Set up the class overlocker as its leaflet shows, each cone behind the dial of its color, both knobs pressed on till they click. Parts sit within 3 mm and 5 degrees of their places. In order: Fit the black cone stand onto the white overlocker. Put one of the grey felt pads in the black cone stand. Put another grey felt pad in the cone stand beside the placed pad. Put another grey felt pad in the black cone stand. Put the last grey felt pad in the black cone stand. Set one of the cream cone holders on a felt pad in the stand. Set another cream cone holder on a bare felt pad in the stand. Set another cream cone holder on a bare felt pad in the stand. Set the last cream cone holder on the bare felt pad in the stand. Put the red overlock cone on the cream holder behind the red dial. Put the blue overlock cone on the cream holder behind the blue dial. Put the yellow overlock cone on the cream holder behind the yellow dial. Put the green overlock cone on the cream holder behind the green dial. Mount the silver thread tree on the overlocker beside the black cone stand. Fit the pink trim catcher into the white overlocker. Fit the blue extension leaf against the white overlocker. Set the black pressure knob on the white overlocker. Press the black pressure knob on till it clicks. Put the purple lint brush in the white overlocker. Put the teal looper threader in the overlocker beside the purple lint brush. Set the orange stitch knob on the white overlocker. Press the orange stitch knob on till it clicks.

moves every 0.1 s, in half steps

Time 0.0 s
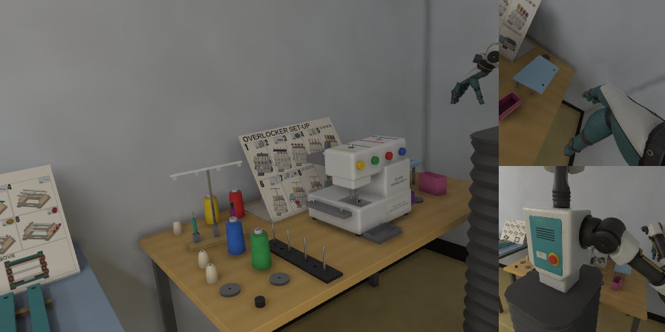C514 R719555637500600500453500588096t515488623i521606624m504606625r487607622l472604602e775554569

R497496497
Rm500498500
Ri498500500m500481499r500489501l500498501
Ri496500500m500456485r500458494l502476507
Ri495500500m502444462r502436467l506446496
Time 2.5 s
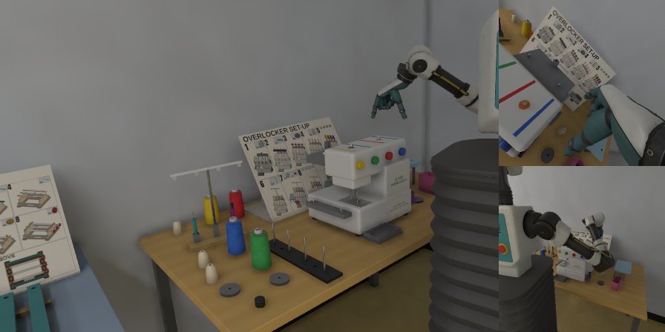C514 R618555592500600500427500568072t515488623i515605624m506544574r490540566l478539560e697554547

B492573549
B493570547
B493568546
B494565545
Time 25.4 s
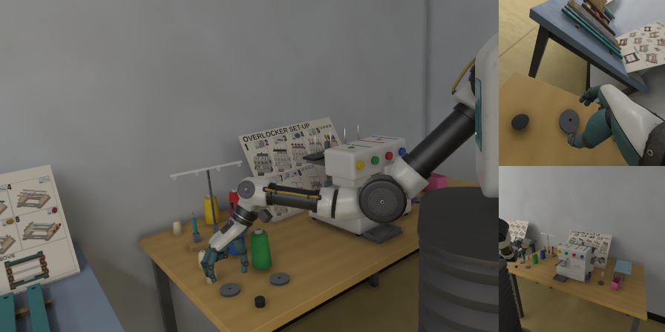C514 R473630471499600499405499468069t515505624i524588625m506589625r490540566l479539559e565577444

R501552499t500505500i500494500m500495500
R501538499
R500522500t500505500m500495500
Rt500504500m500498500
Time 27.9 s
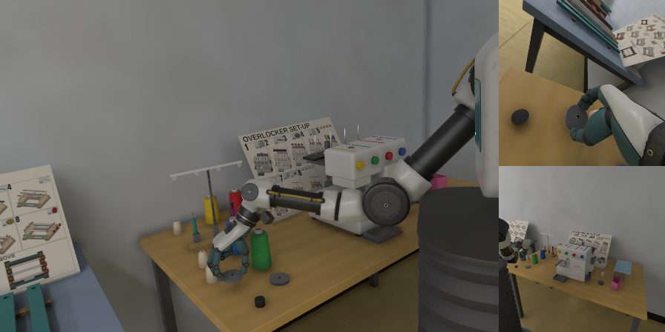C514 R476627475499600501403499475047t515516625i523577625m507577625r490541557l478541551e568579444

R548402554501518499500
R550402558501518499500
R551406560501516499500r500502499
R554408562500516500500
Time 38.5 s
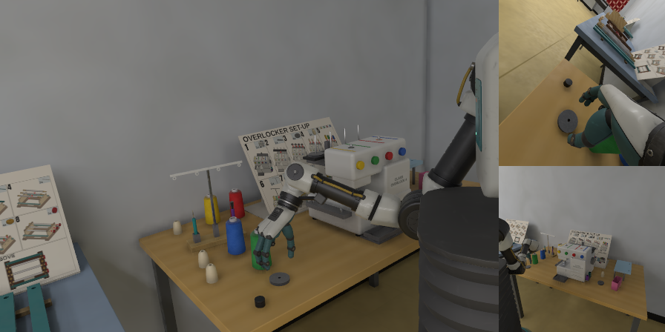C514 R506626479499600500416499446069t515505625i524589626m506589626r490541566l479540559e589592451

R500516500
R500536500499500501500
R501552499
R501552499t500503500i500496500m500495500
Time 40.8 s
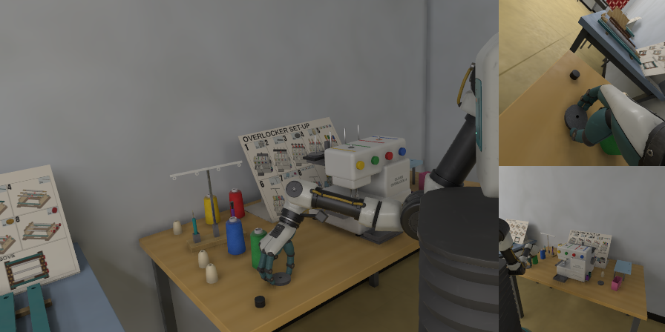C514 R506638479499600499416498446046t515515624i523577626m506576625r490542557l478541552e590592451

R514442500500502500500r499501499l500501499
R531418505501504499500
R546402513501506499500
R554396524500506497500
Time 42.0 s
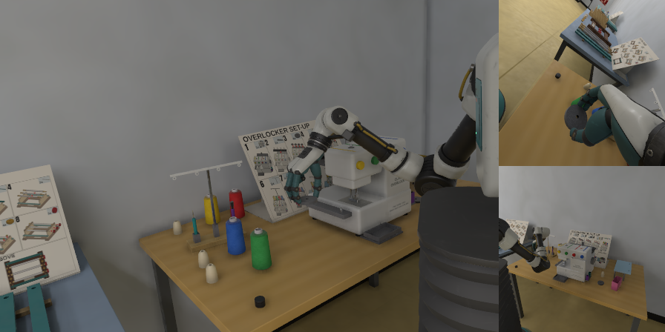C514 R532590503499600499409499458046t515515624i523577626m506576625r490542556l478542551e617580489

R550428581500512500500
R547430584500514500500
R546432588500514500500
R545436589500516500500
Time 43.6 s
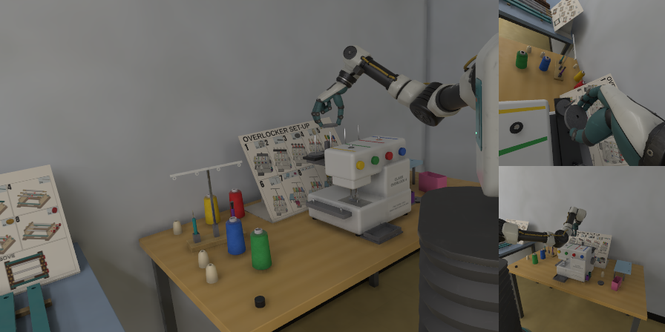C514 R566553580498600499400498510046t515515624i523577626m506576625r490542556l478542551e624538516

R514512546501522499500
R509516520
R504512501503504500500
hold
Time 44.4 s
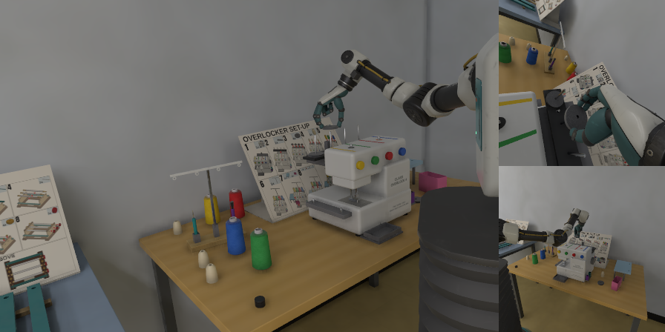C514 R567556586498600500402498519046t515515624i523577626m506576625r490542556l478542551e621538516

hold
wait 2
R503496494
hold
R503496494
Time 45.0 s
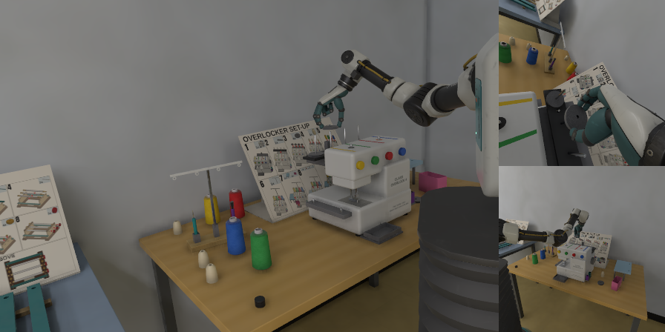C514 R567556586498600500402498519046t515515624i523577626m506576625r490542556l478542551e622538516

hold
hold
R501500496503500500500
R501504496506500500500t500514498r500501500
R501510496
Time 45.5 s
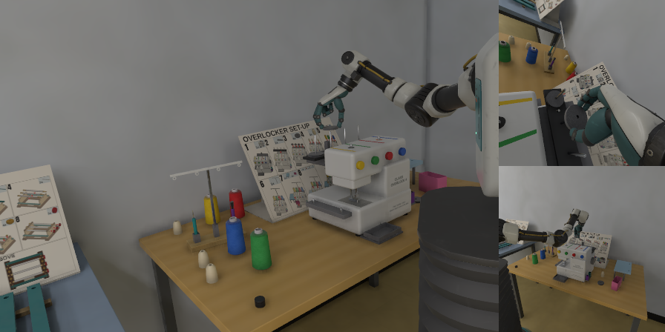C514 R567557586498600502402498519046t515515624i523577626m506576625r490542556l478542551e623538516

R501516496
R501524496
R501532496
R501548496
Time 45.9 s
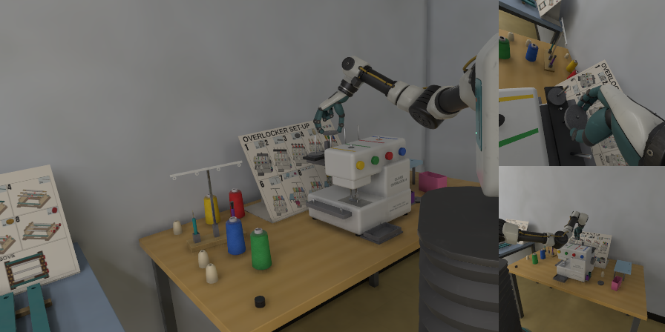C514 R567562586498600502402498519046t515515624i523577626m506576625r490543556l478542551e626540515

R501562496
R503566494
R501554496
R501536496
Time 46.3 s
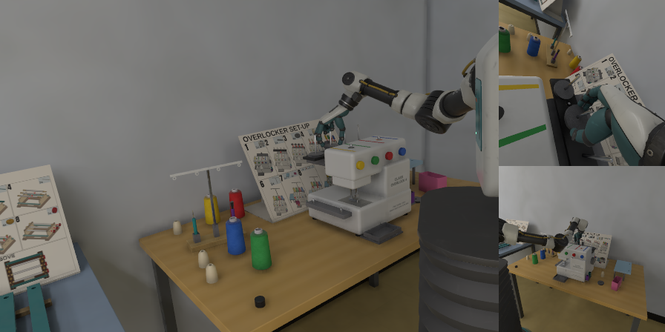C514 R567574586498600502402498519046t515516624i523577626m506576625r490543556l478542551e629544514

R501518496t500511498i500495499m500494498
R501504496t500504500i500498500m500498500
Rt500499500i500501500m500501500
R501496496t500497500i500503500m500503500
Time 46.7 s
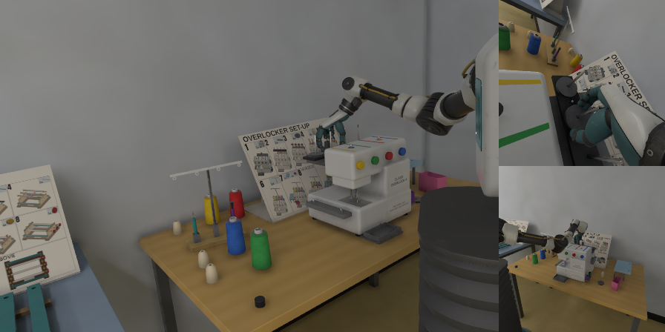C514 R567577586498600502402498519048t515514625i524578626m506577625r490543556l478542551e629545513

Rt500495500i500505500m500505500
Rt500489500i500512500m500513500r500498503l501498502
Rt500492500i500509500m500510500r500499503l500499503
Rr500498507l501498506
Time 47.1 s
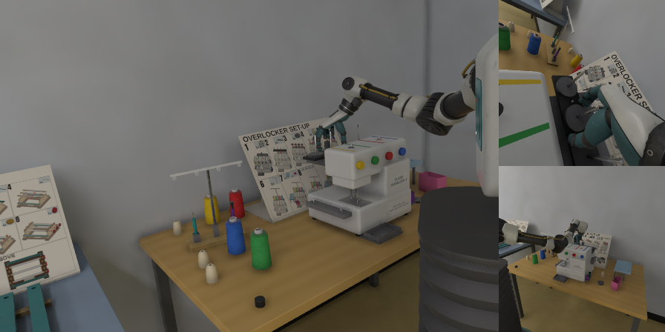C514 R567577586498600502402498519068t515505625i524588626m506588625r490542559l478541553e629545513

Rt501500500l500499503
Rr500499503
Rt500501500r500500502l501499503
Rr500500502l501499503
hold
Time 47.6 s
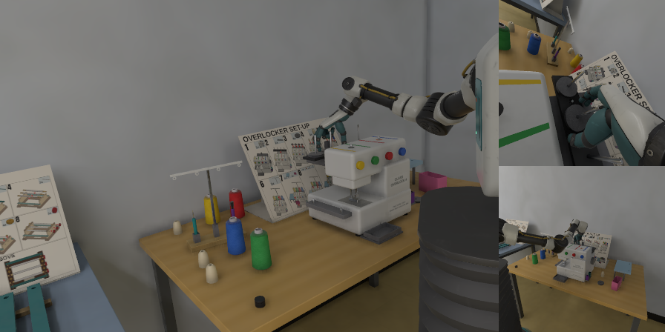C514 R567577586498600502402498519068t515505624i524588626m506588625r490541564l479539558e629545513

Rr500500502l500500502
R501486496
R501466496
R501438496
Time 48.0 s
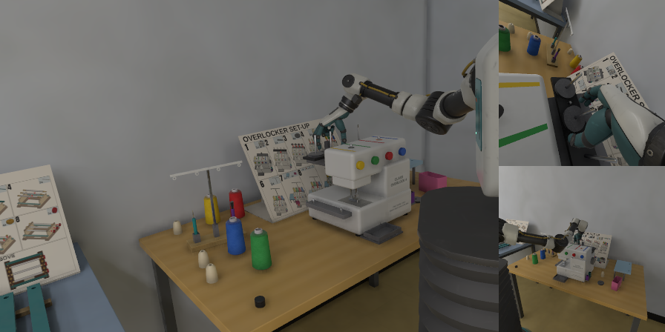C514 R567574586498600502402498519068t515505624i524588626m506588625r490541566l479539560e629544514

R501412496
R504408501500504500500t500499500
R510424510500510500500
R523446528500518500500
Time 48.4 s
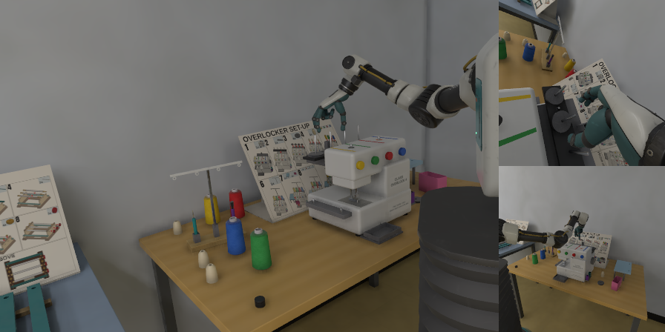C514 R568559588498600503403498523069t515505624i524588626m506588625r490541566l479539560e625539515

R539456551500530500500
R547460567501538499500
R544464567501540499500
R537470557501540499500
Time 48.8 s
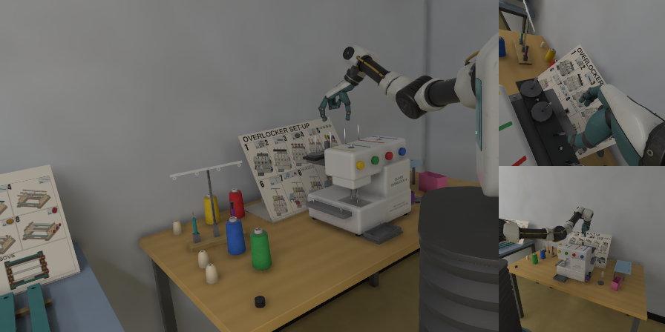C514 R577552601499600502411498546069t515505624i524588626m506588625r490541566l479539560e616532517

R528476543500538497500
R519482529500534497500
R509488514501524499500
R504494504501514499500
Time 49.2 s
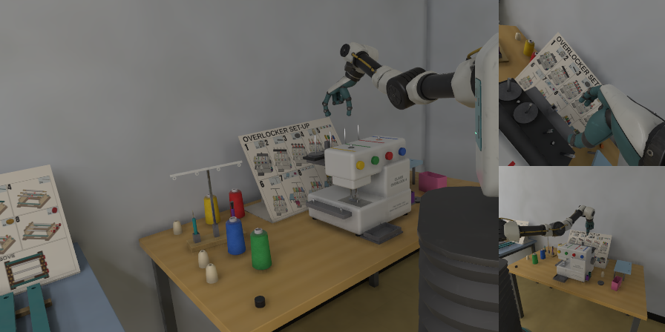C514 R580549607500600502422499563069t515505624i524588626m506588625r490541566l479539560e610525517

R503496497501506499500
hold
hold
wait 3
R503496491
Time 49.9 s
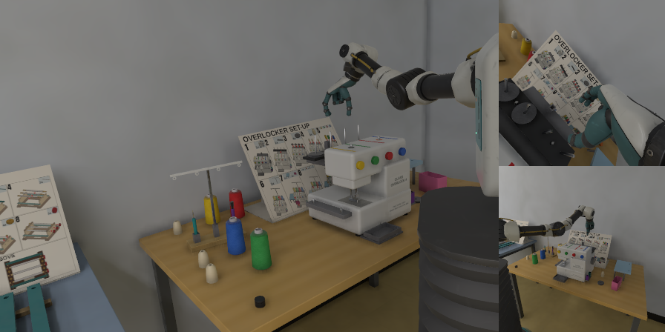C514 R580549607501600502423499564069t515505624i524588626m506588625r490541566l479539560e609526517

hold
hold
R501498493
hold
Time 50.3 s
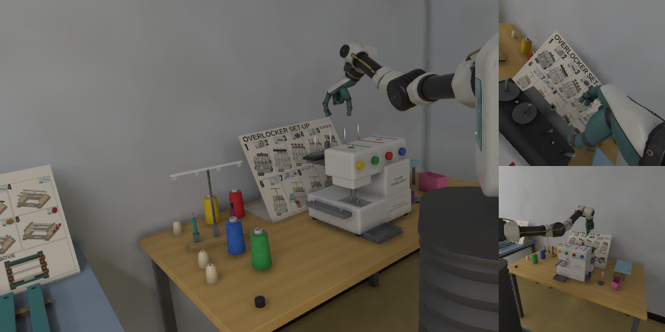C514 R580549607501600502423499564069t515505624i524588626m506588625r490541566l479539560e610526517

hold
B499499500
B498497501
B497494503
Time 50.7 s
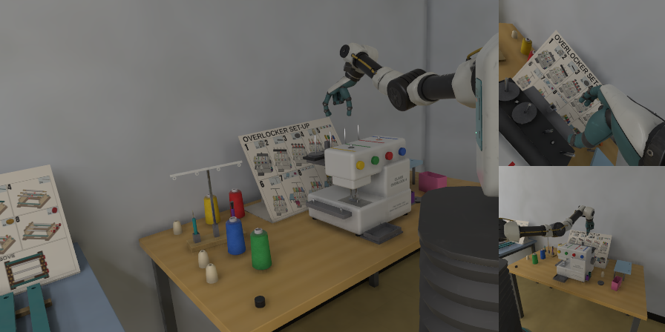C514 R580549607501600502423499564069t515505624i524588626m506588625r490541566l479539560e611527517

B495492504
B493490505
B492488506
B491486507
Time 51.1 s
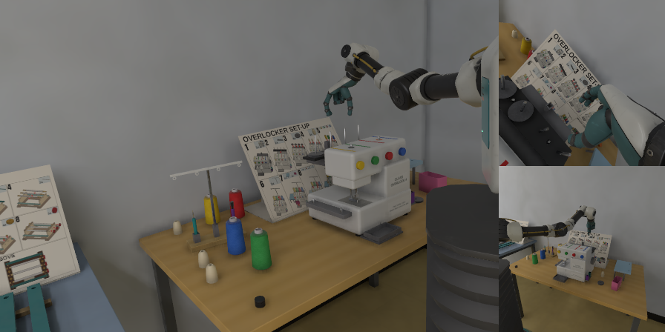C514 R582549610501600502422499563069t515505624i524588626m506588625r490541566l479539560e613526520

B489484508
B488482509
B487480510
B485478511
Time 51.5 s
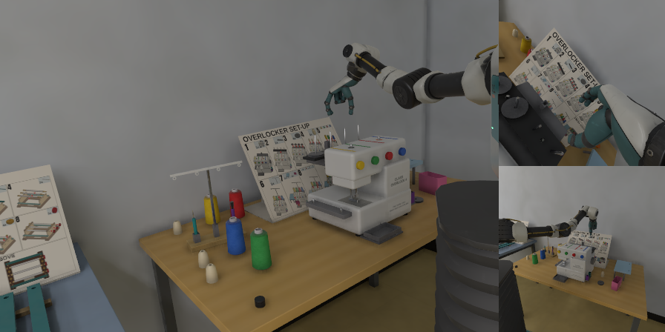C514 R584549613501600502421499561069t515505624i524588626m506588625r490541566l479539560e617526525

B484477512
B483474513
B482472513
B480471514
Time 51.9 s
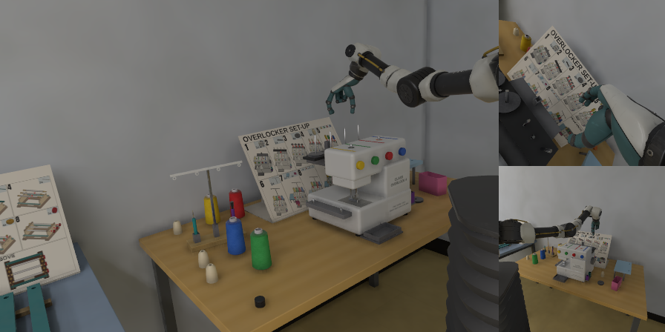C514 R587549619501600502418499558069t515505624i524588626m506588625r490541566l479539560e623526531

B480470515
B479468516
B478466516
B477465517
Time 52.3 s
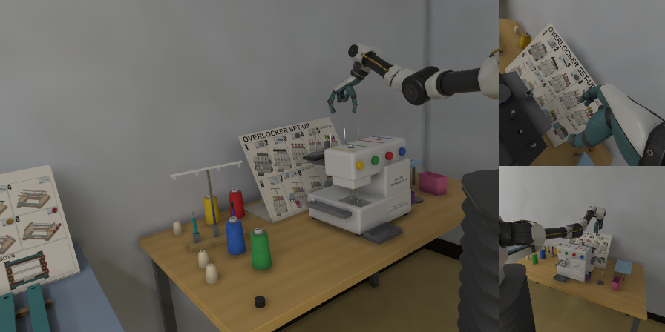C514 R590549626501600502416499554069t515505624i524588626m506588625r490541566l479539560e630526540

B477464518
B476463519
B475462519
B475462519
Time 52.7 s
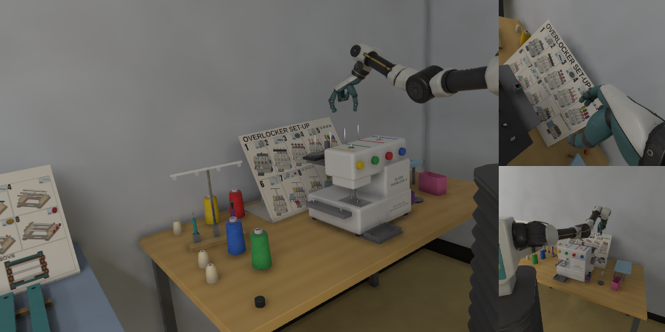C514 R593549635501600502413499549069t515505624i524588626m506588625r490541566l479539560e638526550

B475461519
B474461519
B473459520
B474460520
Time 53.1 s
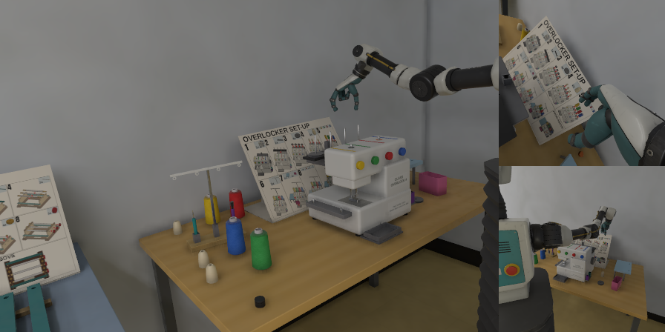C514 R596549644501600502410499544069t515505624i524588626m506588625r490541566l479539560e646526562

B473458520
B473459520
B473459520
B474460520
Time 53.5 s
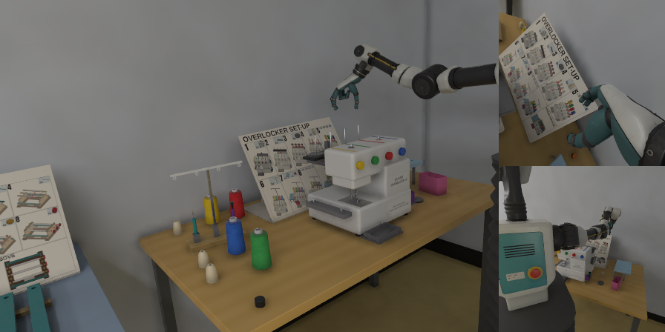C514 R599549654500600502408499539069t515505624i524588626m506588625r490541566l479539560e653526575

B474460520
B474460520
B474461519
B475462519
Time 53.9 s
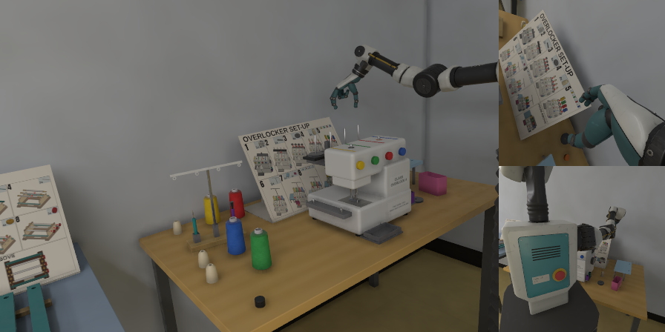C514 R601549663500600502406499534069t515505624i524588626m506588625r490541566l479539560e659526587

B476462519
B476463518
B476464517
B477465517
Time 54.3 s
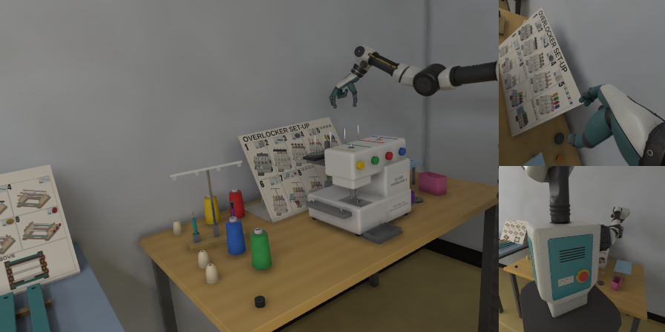C514 R602549672500600502404499529069t515505624i524588626m506588625r490541566l479539560e665527599

B478466517
B479468516
B480470515
B481471514
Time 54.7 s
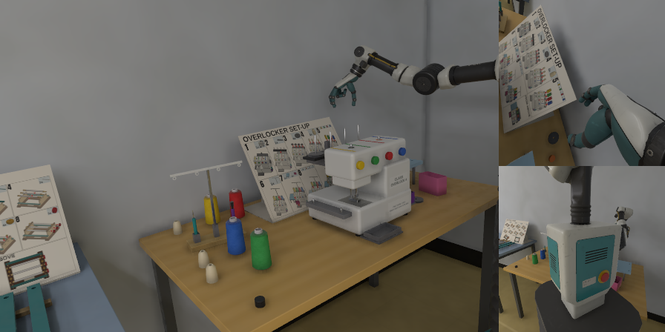C514 R603549679500600502403499524069t515505624i524588626m506588625r490541566l479539560e669527610

B482472514
B483474513
B484476512
B485478511
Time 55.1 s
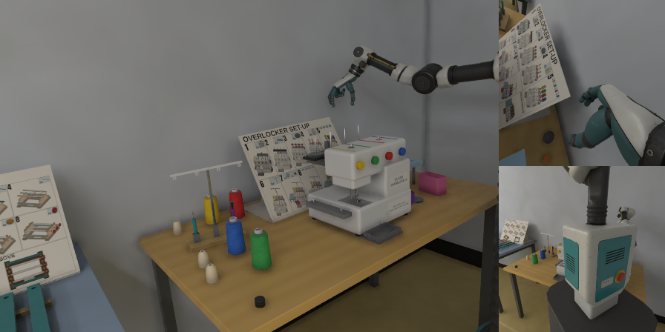C514 R604549686500600502402499521069t515505624i524588626m506588625r490541566l479539560e672527619

B487480510
B488482509
B489484508
B490486507
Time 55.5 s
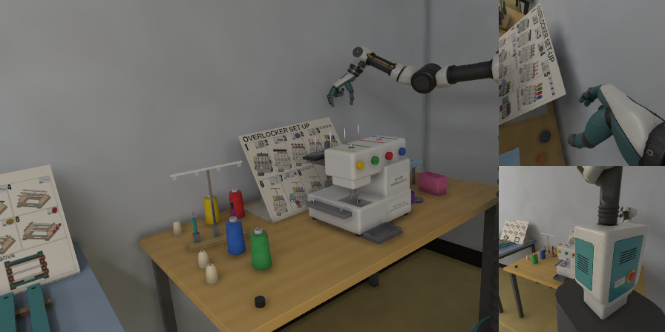C514 R604549690500600502402499518069t515505624i524588626m506588625r490541566l479539560e674527626

B492488506
B494490505
B495492504
B496494503
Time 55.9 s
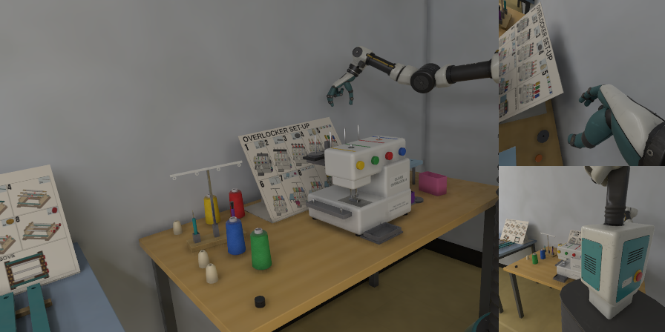C514 R604549692500600502401499517069t515505624i524588626m506588625r490541566l479539560e674527629

hold
hold
hold
hold
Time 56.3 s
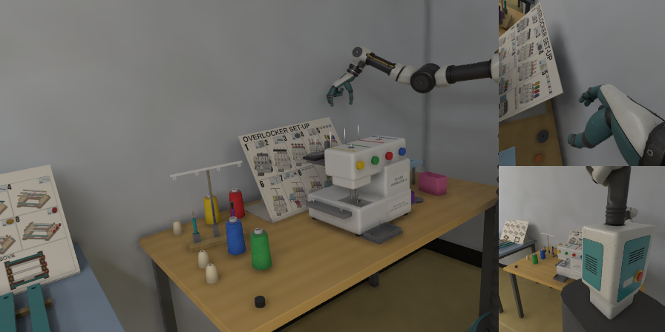C514 R603549692500600502401499517069t515505624i524588626m506588625r490541566l479539560e675527630

hold
hold
R506498497
R504508496e497508500
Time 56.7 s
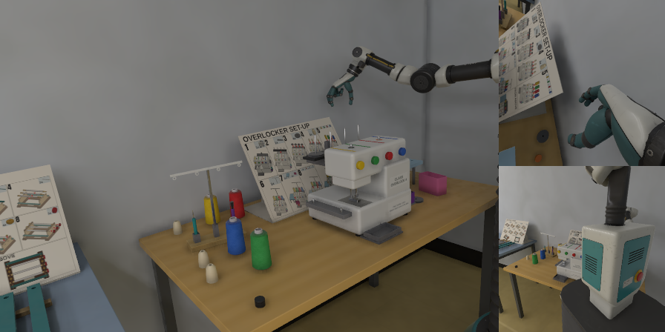C514 R604549692500600502401499517069t515505624i524588626m506588625r490541566l479539560e675526630

R503524494e499528501
R503544494e499548504
R504554496e503560508
R504556496500500500500e506562508
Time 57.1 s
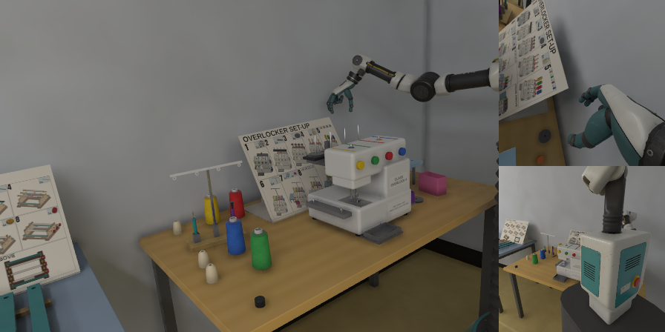C514 R603559692500600502401500517069t515505624i524588626m506588625r490541566l479539560e675535631

R506548497e503558508
R506544494500500500500e502554507
R506540494e502552507
R506540494e503550508
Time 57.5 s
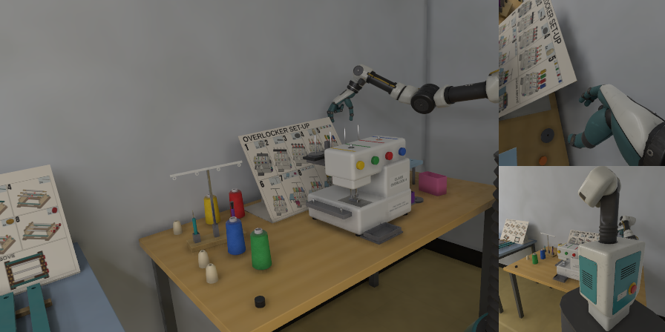C514 R603569692501600502401500517069t515505624i524588626m506588625r490541566l479539560e676547633

R506536497e503548508
R506538497e503550508
R506534497e502550510
R506522497e499542507
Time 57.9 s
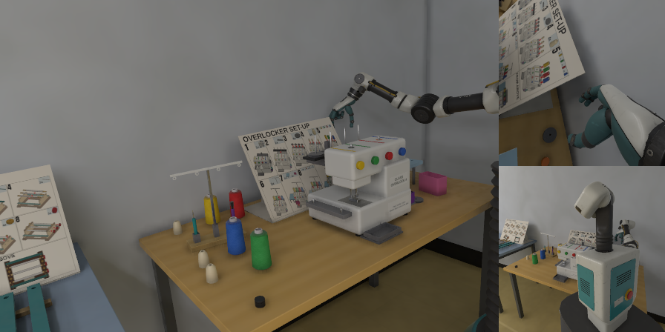C514 R603577692500600502401500517069t515505624i524588626m506588625r490541566l479539560e678558635

R507504496
hold
hold
hold
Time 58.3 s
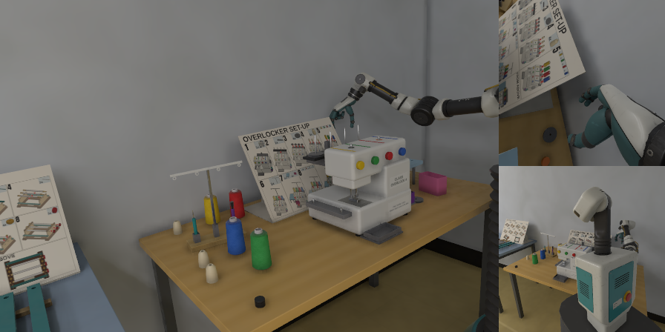C514 R604576692500600502401500517069t515505624i524588626m506588625r490541566l479539560e678560635

hold
R501500496
R501508499501504501500
R504524501499508501500
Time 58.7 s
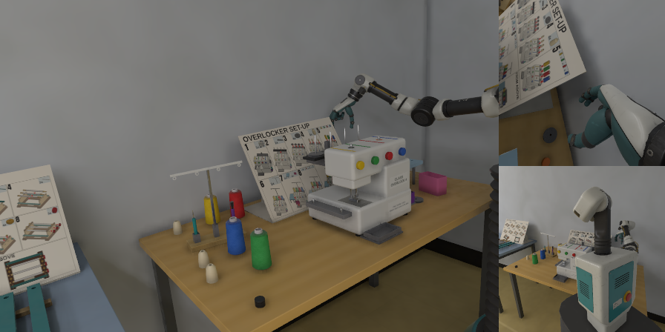C514 R604578692500600503402500518069t515505624i524588626m506588625r490541566l479539560e678561635

R507554507499516501500
R509582514499526501500
R512604517499534501500
R515616517499538501500
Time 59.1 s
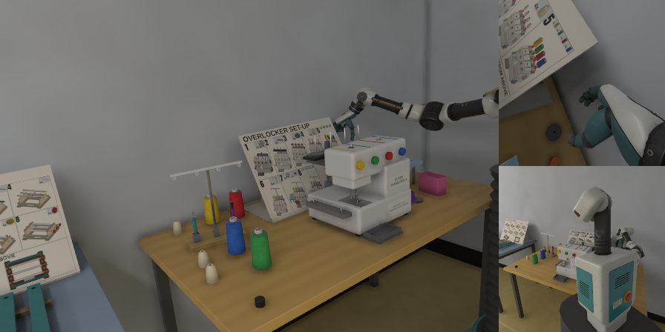C514 R605595696500600501407499536069t515505624i524588626m506589625r490541566l479539560e687567639

R516616515499538501500
R516616512500540503500
R516608510500540503500
R514598505501536501500
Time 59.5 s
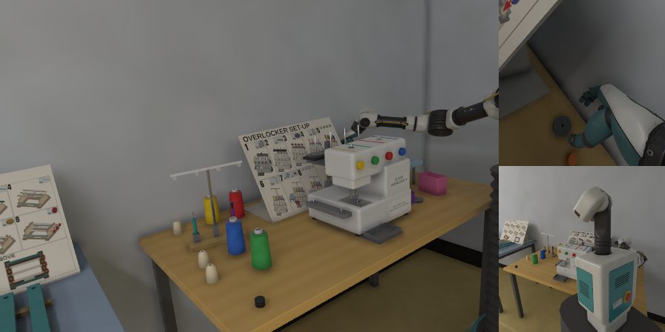C514 R607617698499600501419498559069t515505624i524588626m506589625r490541566l479539560e694575639

R511574503500526500500
R507548498500516500500
R506520497
hold
